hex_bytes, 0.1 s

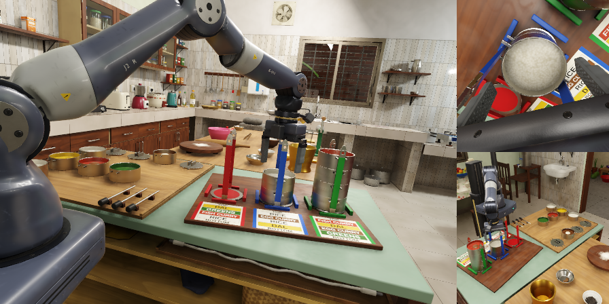R 168 187 754, 0 100 0, 68 0 -73, 110. Base. Camera 316, 2 22 98, 100 -9 0

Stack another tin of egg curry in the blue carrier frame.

7E27597328018037E4000800800800
